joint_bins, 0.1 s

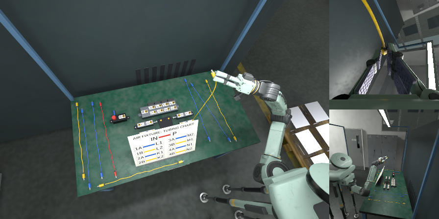R joints 36 105 -39 100 87 -43 54, 694 268 601, 49 86 11, -78 38 50, 12. Torso joints 595. Base. Camera 336 663 1189, 39 -18 -90, -27 -96 8

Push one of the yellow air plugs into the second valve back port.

128 128 128 128 128 128 128 0 128 129 118 128
